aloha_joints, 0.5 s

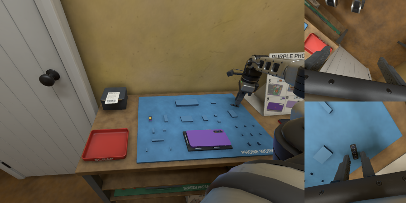R joints 65 84 -85 42 -77 75 -73, 286 -723 45, 0 0 -100, 49 -87 0, 24. L joints 115 46 -80 124 -59 102 -97, 300 150 305, 0 0 -100, 0 100 0, 110. Torso joints 413. Base. Head -35 40. Camera 110 -49 476, 63 -44 -64, -57 -82 0
[2.007, 0.812, -1.398, 2.166, -1.036, 1.788, -1.700, 1.00, 1.127, 1.464, -1.480, 0.739, -1.343, 1.302, -1.267, 0.22, 0.413, 0.000, 0.000, 0.000, -0.611, 0.689]

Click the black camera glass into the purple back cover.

[2.007, 0.812, -1.398, 2.167, -1.036, 1.788, -1.700, 1.00, 1.062, 1.425, -1.497, 0.689, -1.272, 1.247, -1.276, 0.22, 0.413, 0.000, 0.000, 0.000, -0.609, 0.689]
